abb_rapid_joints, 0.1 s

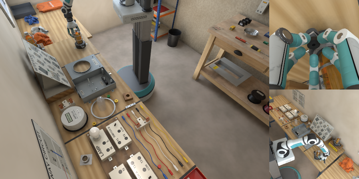R joints 20 57 91 17 40 -139, 576 -140 958, -6 22 -97, -25 94 23, 32, tips 0 -24 146, 23 -8 146, 14 19 146, -15 20 146, -23 -8 146. Torso joints 904. Base. Camera 506 1422 1889, -21 -58 -78, -94 34 0
MoveAbsJ [20.3,57.4,91.0,16.8,40.3,-138.9], vmax, fine, tool0;
g_MoveTo 32.1;
Set_thumb [0.0,-24.0,146.0];
Set_index [22.6,-8.1,146.1];
Set_middle [14.2,19.2,146.2];
Set_ring [-14.6,19.5,146.2];
Set_little [-23.1,-8.0,146.3];
Set_torso [904.0];
Set_base [0.0,0.0,0.0];

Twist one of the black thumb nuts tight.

MoveAbsJ [21.7,54.3,93.5,17.0,41.7,-131.6], vmax, fine, tool0;
g_MoveTo 32.6;
Set_thumb [0.0,-23.6,146.0];
Set_index [22.2,-8.8,146.3];
Set_middle [14.7,19.3,146.5];
Set_ring [-14.3,19.5,145.4];
Set_little [-23.5,-8.5,146.4];
Set_base [-0.1,0.0,0.0];
